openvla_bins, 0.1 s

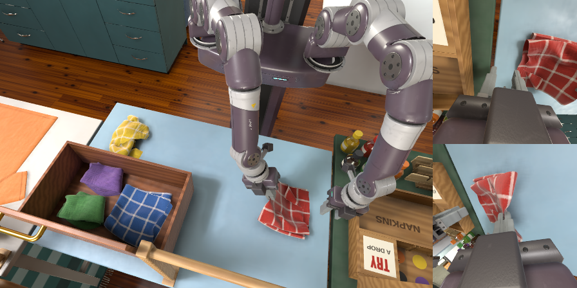R 170 158 821, 43 61 67, -86 5 51, 3. L 352 209 811, -11 52 84, -96 -29 5, 36. Base. Camera 1657, 1 -55 -84

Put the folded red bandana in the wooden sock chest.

126 123 119 128 128 128 9 128 128 128 128 128 128 97 128 128 128
